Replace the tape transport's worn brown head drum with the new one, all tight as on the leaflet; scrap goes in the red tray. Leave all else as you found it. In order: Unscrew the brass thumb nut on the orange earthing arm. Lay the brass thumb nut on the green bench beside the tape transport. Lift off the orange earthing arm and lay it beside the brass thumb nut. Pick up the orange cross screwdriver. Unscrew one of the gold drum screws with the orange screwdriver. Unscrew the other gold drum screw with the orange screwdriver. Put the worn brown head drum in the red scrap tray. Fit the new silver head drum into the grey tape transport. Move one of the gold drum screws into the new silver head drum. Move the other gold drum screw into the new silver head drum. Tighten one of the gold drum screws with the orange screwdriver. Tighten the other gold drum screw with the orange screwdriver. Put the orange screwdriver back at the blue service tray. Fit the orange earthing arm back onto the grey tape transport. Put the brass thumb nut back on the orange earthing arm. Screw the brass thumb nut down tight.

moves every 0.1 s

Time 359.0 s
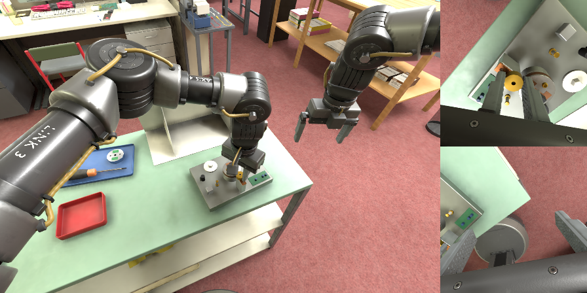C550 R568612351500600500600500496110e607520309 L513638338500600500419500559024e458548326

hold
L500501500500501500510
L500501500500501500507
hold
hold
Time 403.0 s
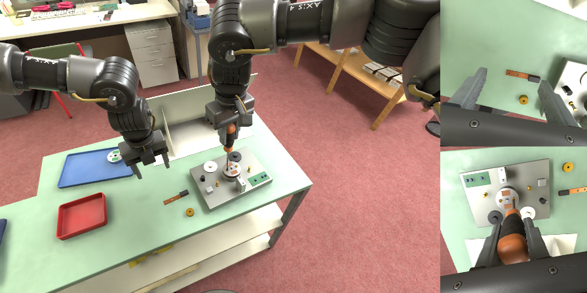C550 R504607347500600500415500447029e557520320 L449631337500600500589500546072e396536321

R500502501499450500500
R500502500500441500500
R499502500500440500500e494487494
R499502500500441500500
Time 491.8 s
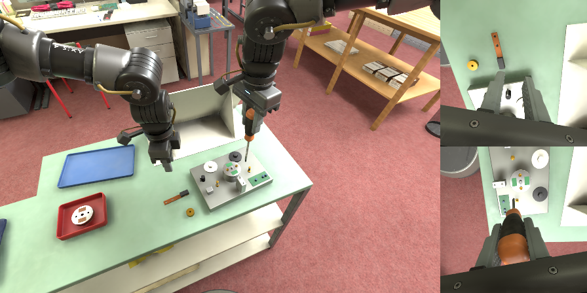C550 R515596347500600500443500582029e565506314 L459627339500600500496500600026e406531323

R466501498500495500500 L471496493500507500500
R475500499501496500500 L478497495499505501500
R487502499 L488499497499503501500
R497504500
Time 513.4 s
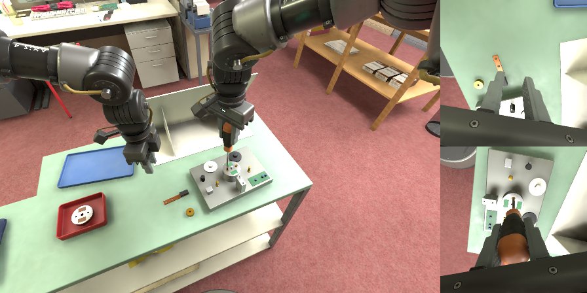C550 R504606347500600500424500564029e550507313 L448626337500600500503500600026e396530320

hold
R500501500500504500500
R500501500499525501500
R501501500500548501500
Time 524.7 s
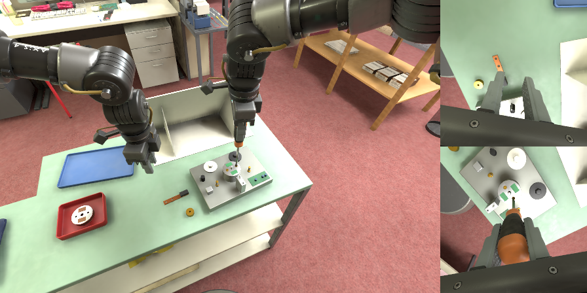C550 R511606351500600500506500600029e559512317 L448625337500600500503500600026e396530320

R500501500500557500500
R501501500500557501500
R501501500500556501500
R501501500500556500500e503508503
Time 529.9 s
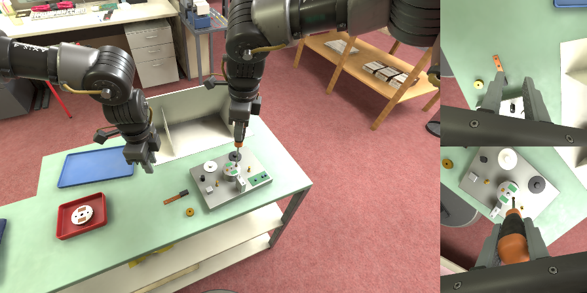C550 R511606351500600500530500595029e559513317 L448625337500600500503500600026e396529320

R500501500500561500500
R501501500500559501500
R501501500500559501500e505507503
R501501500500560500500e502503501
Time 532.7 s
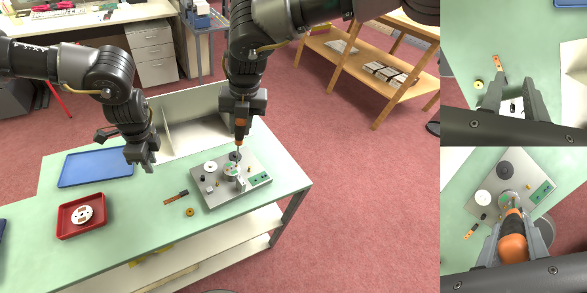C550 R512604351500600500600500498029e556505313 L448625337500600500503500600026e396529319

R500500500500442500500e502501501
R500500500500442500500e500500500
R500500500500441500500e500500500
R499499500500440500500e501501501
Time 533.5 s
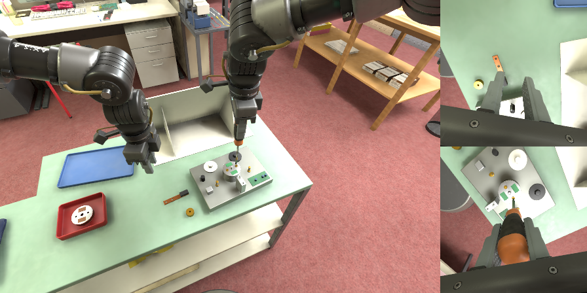C550 R511604351500600500479500598029e556505313 L448626337500600500503500600026e396529320

R500502500500444500500
R500505499500456500500
R500506499500469500500
R500505500500483500500
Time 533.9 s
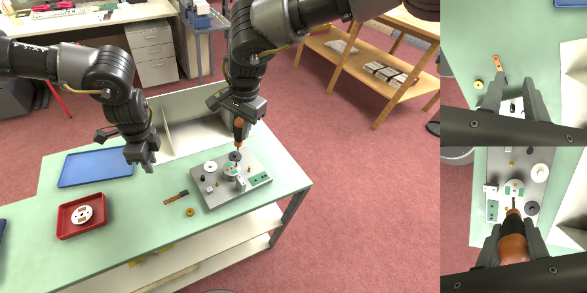C550 R511606351500600500422500563029e554504312 L448625337500600500503500600026e396529320

R500502500
hold
hold
R500501500500525500500
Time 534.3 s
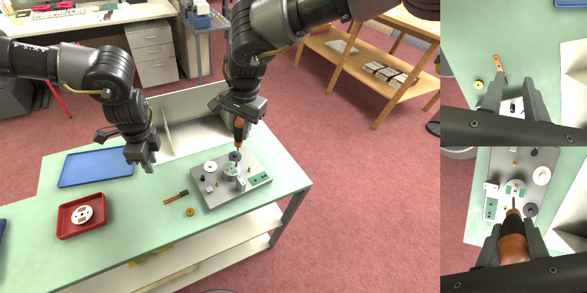C550 R511606351500600500419500559029e554504312 L448625337500600500503500600026e396529320

R500501500500550500500
R500502500500559501500
R501501501500560501500
R501501501500560501500
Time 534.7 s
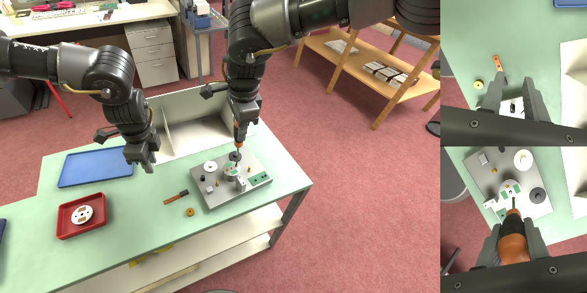C550 R511606351500600500487500599029e557509315 L448625337500600500503500600026e396529320

R500502500500560501500
R500501500500559500500
R500501500500559500500
R501501500500559501500
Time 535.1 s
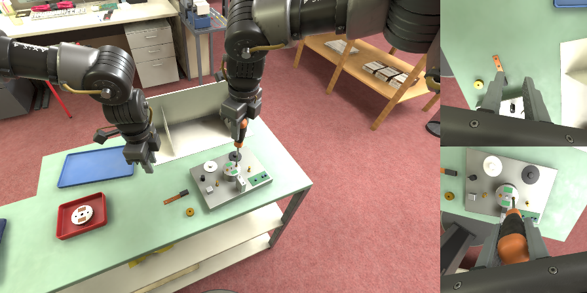C550 R512606351500600500570500572029e560515318 L448625337500600500503500600026e397529320

R501501500500559501500e506511505
R501501500500558500500e502505502
R500501500500559500500e499502501
R500501500500559500500e500500500
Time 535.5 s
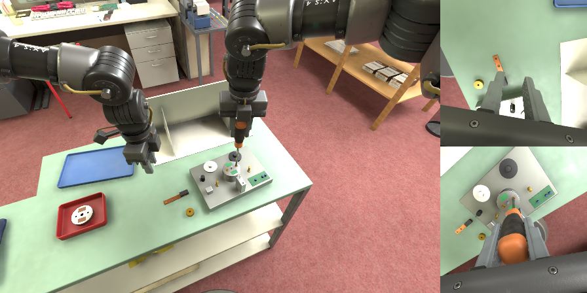C550 R512606351500600500599500490029e562518319 L448625337500600500503500600026e396530320

R500501500500558500500e498499500
R500501500500558500500e500500500
R500501500500558500500e500500500
R500501500500558500500e500500500
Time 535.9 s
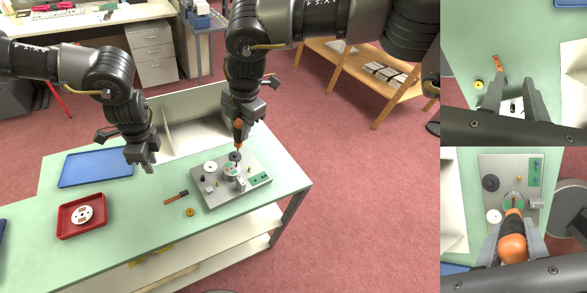C550 R512606351500600500555500417029e562518319 L448626337500600500503500600026e396530320

R500501500500559499500e499503501
R500501500500559499500e498501500
R500501500500558500500e500501500
R500501499500559500500e499499500
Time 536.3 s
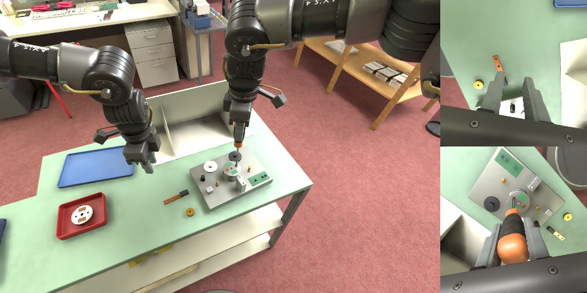C550 R512606351500600500469500405029e562518319 L448625337500600500503500600026e397529320

R500501500500553500500
R500496500500521500500
R500492500500486500500e498490496
R500493500500461500500e496484494
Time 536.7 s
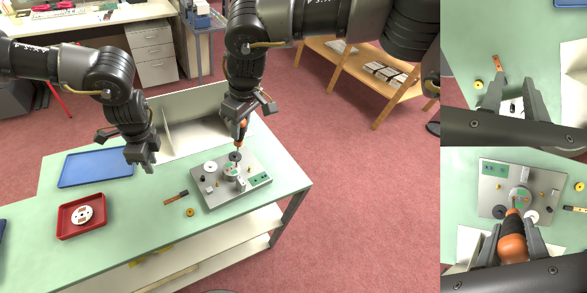C550 R512605350500600500440500420029e562517318 L448626337500600500503500600026e396529319

R500497499500447500500e496489496
R500498499500442500500
R501500500500442500500
R501500501500442500500
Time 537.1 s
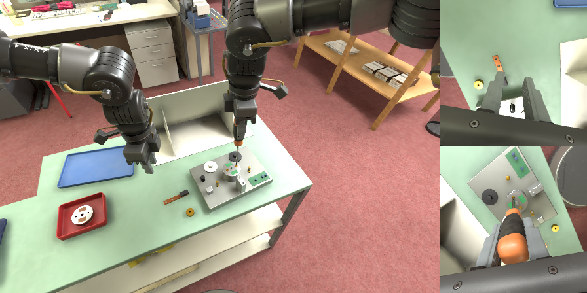C550 R512604351500600500520500402029e560513317 L448626337500600500503500600026e397530320

R500499500500441500500
R499498500501441500500e492485492
R500499500501442500500
R500499500500442500500
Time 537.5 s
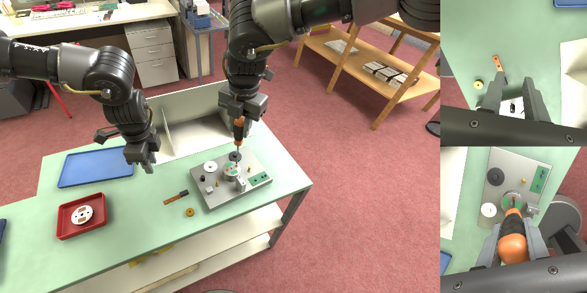C550 R512604351500600500589500454029e557507314 L448625337500600500503500600026e397529320

R500500500500441500500e496495497
R501500500500441500500e500500500
R500499500500442500500e502501501
R500499500500441500500
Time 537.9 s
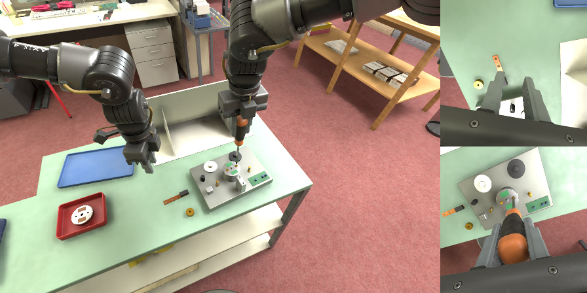C550 R512604351500600500591500542029e556506313 L448625337500600500503500600026e396529319

R500500500500442500500e499500500
R499500499500441500500e502503502
R500500500500441500500e501501501
R501500500500440500500e499499499
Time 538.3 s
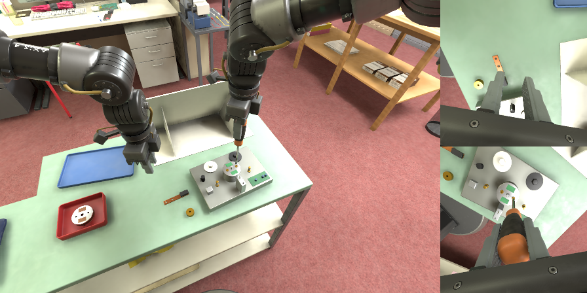C550 R511604351500600500524500597029e556506313 L448626337500600500503500600026e397530320

R500500499500441500500e500500500
R499500499500442500500e500501501
R500502500500444500500e501503502
R500505500499455500500
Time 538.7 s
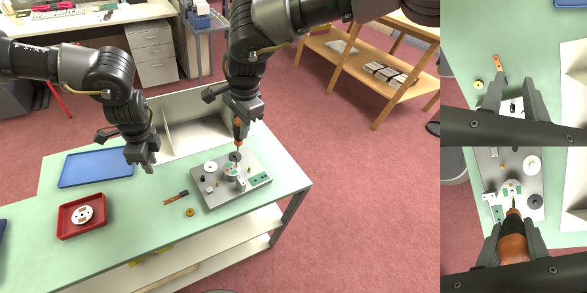C550 R511605351500600500441500580029e556506314 L448626337500600500503500600026e397530320

R500507500499469500500
R500505500500483500500
R500502499
hold
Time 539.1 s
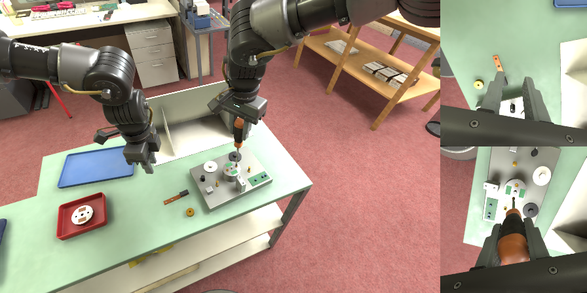C550 R512606351500600500419500559029e555506314 L448626337500600500503500600026e397530320

hold
R500501500500525500500
R500502500500550500500
R500502500500559500500
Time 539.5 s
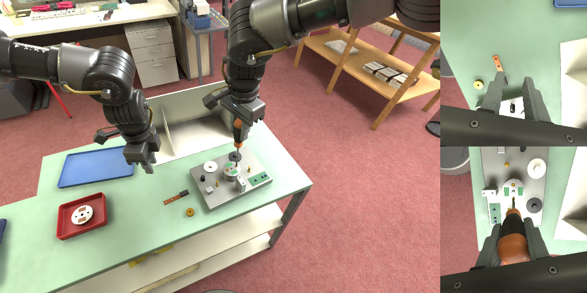C550 R511606351500600500446500584029e556508315 L448626337500600500503500600026e397530320

R501501500500560501500
R501501500500559501500
R501502500500559501500
R500501500500559500500
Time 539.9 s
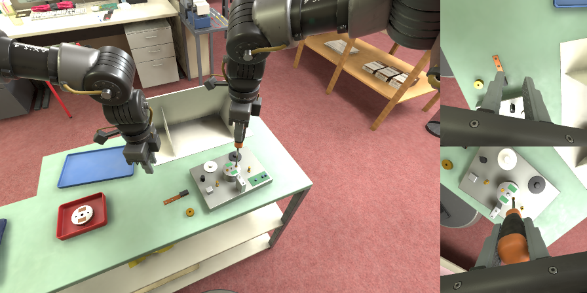C550 R512606351500600500531500595029e560514318 L448626337500600500503500600026e396530320

R500501500500560500500
R500501500500561500500e504511504
R501501500500559501500e503505502
R501501500500559501500e502500500
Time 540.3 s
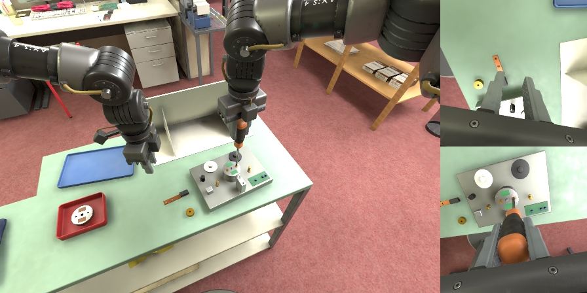C550 R512606351500600500594500535029e562518319 L448626337500600500503500600026e397530320

R500501500500560500500
R500501500500559500500e499502501
R500501500500558500500e500499500
R500501500500558500500e499499500
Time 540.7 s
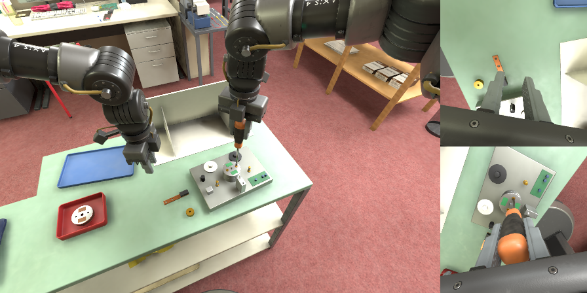C550 R512606351500600500585500448029e562519319 L448626337500600500503500600026e397530320

R500501500500558500500e498500500
R500501500500559500500e500501500
R500501500500558500500e499500500
R500501500500558500500e499502501
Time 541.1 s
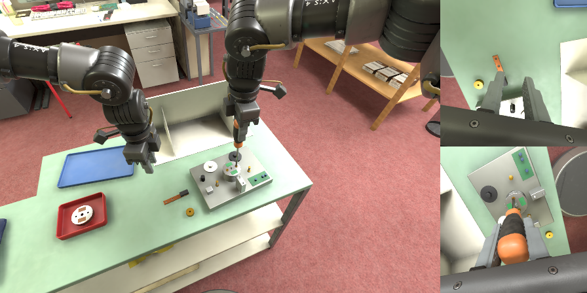C550 R512606351500600500514500401029e562518319 L448625337500600500503500600026e397529320

R500502500500559500500e499502501
R500501500500559500500e500500500
R500501500500553500500e499499500
R500496500500522500500
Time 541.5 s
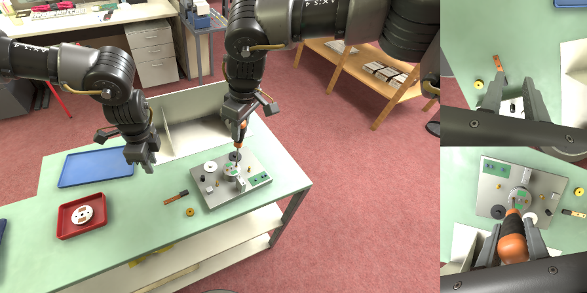C550 R512606351500600500434500425029e562518319 L448626337500600500503500600026e396530320

R500492500500487500500
R500493500500461500500
R500497499500447500500
R500499499500442500500
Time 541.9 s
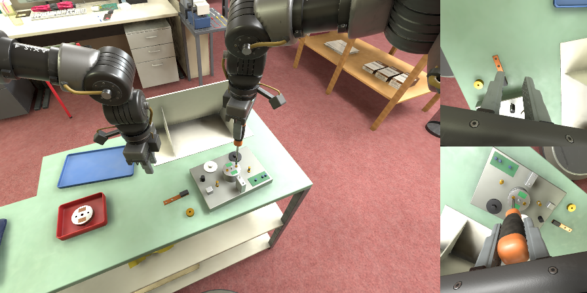C550 R512605351500600500475500403029e561514318 L448626337500600500503500600026e397530320

R501499500500441500500
R501499501501442500500
R500499500501442500500e492486493
R500499500500441500500
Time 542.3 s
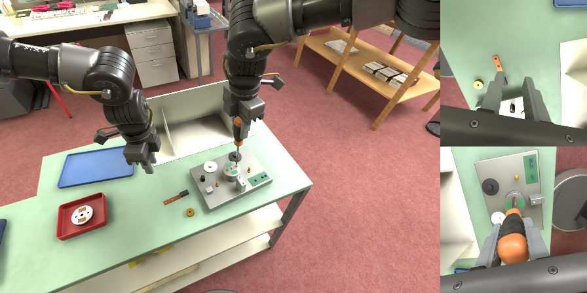C550 R512604351500600500560500420029e558509315 L448626337500600500503500600026e396530319

R500499500500440500500
R500500500500441500500e496494496
R500500500500442500500e499499499
R500500500500442500500e501500500
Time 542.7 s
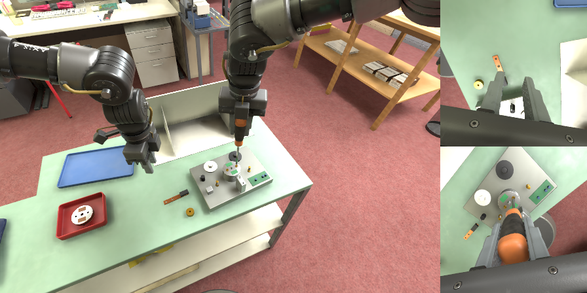C550 R512604351500600500600500498029e556506313 L448625337500600500503500600026e397529320

R500499500500441500500e500499500
R500499500500441500500e501500500
R500500500500441500500e501501501
R500500500500442500500e500500500
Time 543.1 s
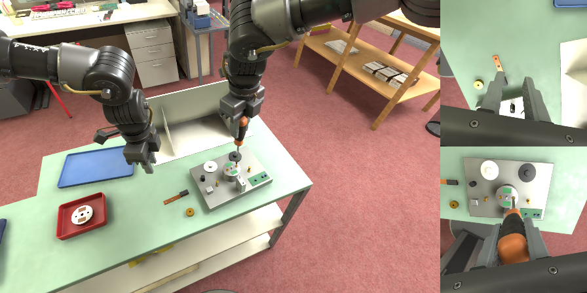C550 R512604351500600500564500577029e556506314 L448626337500600500503500600026e397530320

R500500500500441500500e500499499
R500500499500440500500e499499499
R500499499500441500500e500499500
R500500499500442500500e500501501
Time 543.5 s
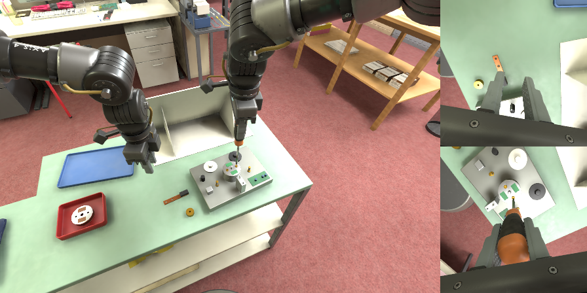C550 R512604351500600500480500598029e556506313 L448625337500600500503500600026e397530320

R500502500500444500500e499502501
R500505500500455500500
R500507500500468500500
R500505499500483500500
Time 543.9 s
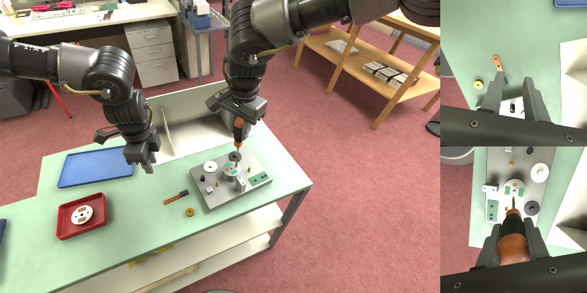C550 R512606351500600500423500563029e555506313 L448625337500600500503500600026e396529320

hold
hold
hold
R500501501500524500500
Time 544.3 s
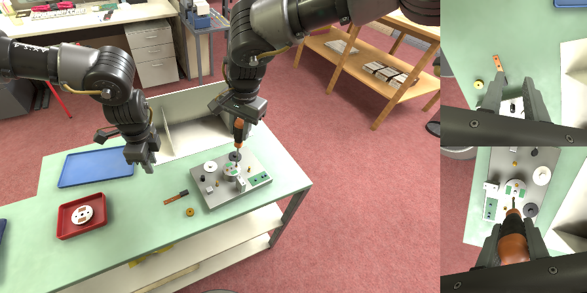C550 R511606351500600500419500559029e555506313 L448625337500600500503500600026e396530320

R500502500500547500500
R500502500500555500500
R501501500500556501500
R501501501500556501500
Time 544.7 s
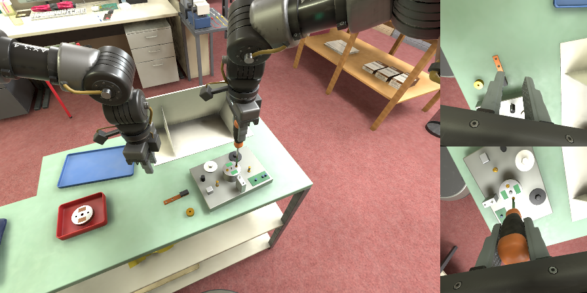C550 R512606351500600500483500598029e558510316 L448626337500600500503500600026e397530320

R500501501500555501500
R500501500500555500500
R500501500500556500500
R501501500500556501500
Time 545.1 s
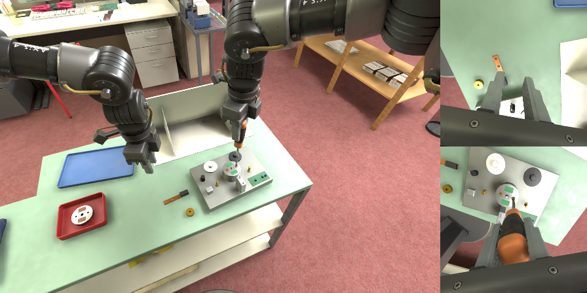C550 R511606351501600500561500580029e560516318 L448625337500600500503500600026e397529320

R501501500500556501500e506510504
R501501500500555500500e502503501
R500501500500556500500e500500500
R500501500500556500500e500500500
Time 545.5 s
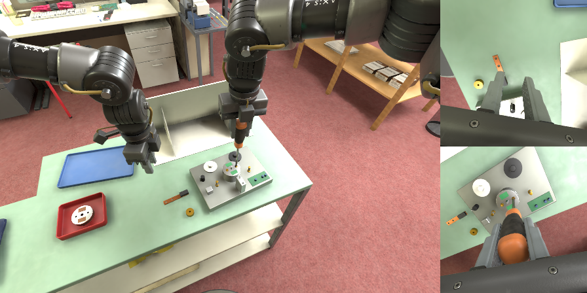C550 R512606351500600500600500508029e562518319 L448625337500600500503500600026e396530320

R500502500500556500500e500502501
R500501500500555500500e500502501
R500501500500551500500
R500496500500532500500
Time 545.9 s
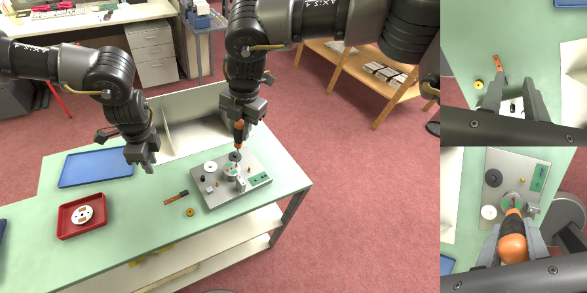C550 R512607351500600500574500433029e562520320 L448626337500600500503500600026e397530320

R500492500500507500500
R500493500500477500500
R500497500500453500500
R500499500500443500500
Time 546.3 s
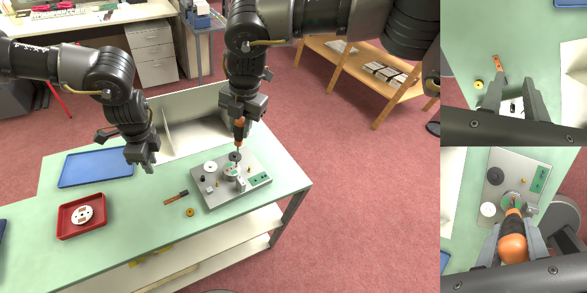C550 R512604351500600500590500455029e562517319 L448626337500600500503500600026e396530320

R500499500500442500500
R500499500501442500500
R500500499500442500500
R500499500500440500500
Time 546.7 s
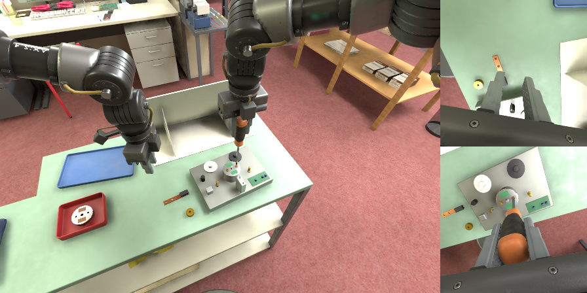C550 R512605351500600500591500541029e559512317 L448626337500600500503500600026e396530320

R500499500500441501500e493485493
R500500500500441501500
R500499500500442500500
R500499500500442500500e495494496
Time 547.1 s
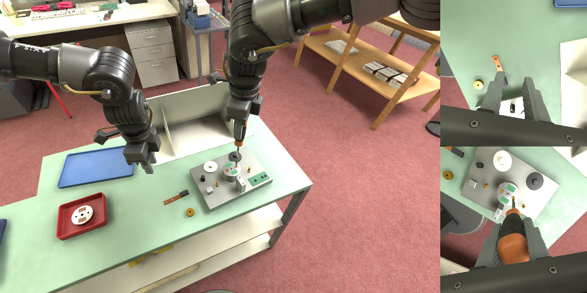C550 R512605351500600500524500597029e556506314 L448626337500600500503500600026e396530320

R500500499500442500500e499499499
R500501499500440500500e500501500
R500502500500443500500e500502501
R500505500500455500500e501505503
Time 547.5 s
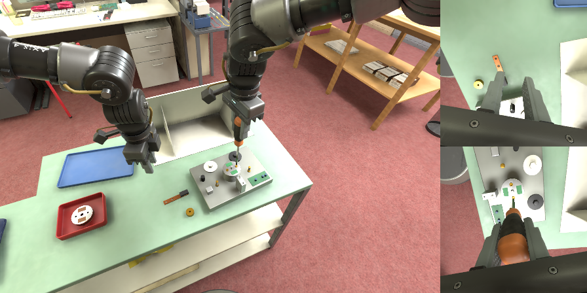C550 R511605351500600500440500580029e556506313 L448625337500600500503500600026e396529319

R500507500500469500500
R500505500500484500500
hold
hold
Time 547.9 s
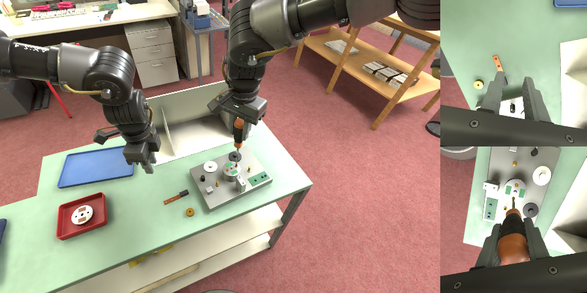C550 R511607351500600500419500559029e555507314 L448626337500600500503500600026e397530320

hold
R500501500500524500500
R500502500500548500500
R500502500500555501500
